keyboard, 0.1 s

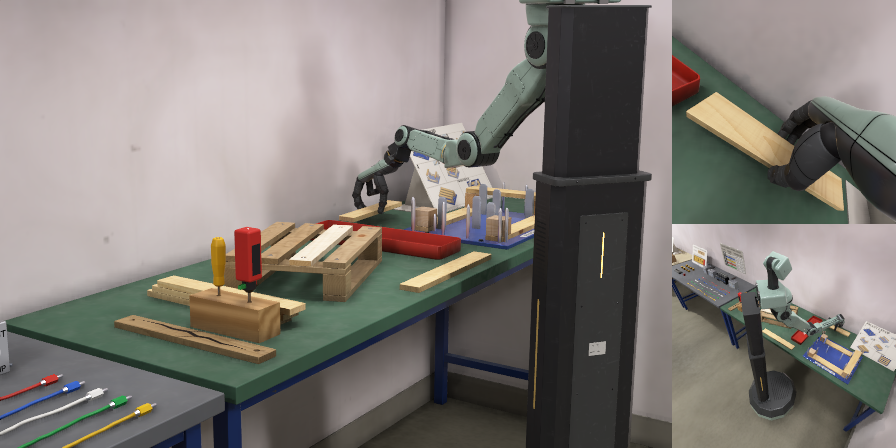R 110 594 3036, 0 100 1, -84 0 55, 48, tips 20 21 149, 31 89 150, 8 89 150, -13 49 73. Base. Camera 1496, 0 21 98, 100 0 0

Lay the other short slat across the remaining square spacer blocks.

> d14 r14 w3 e4 x14 thumb -1 -5 2 index 0 3 1 middle 0 2 1 ring 0 0 -1
